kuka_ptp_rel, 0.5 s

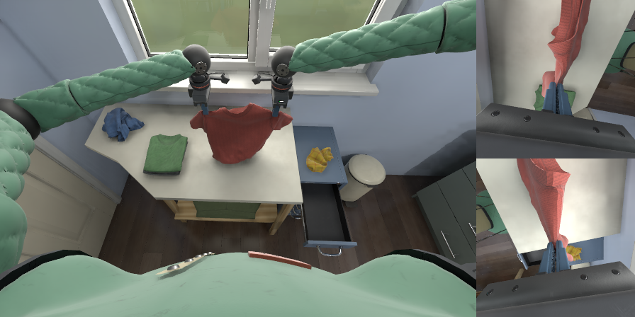R joints 98 39 -119 110 87 -65 -18, 710 -145 1054, 0 0 -100, 100 -4 0, 5. L joints 64 40 -76 108 70 -93 -27, 720 125 1054, 0 0 -100, -100 4 0, 3. Torso joints 888. Base. Head 0 57. Camera 136 0 1632, 53 0 -85, 0 -100 0

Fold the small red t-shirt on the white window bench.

R: PTP_REL {A1 1.86, A2 0.81, A3 1.44, A4 1.06, A5 1.94, A6 -2.14, A7 -0.43}
R: GRIP(6.8)
L: PTP_REL {A1 1.52, A2 0.17, A3 1.22, A4 1.06, A5 1.88, A6 -2.01, A7 0.59}
L: GRIP(0.0)
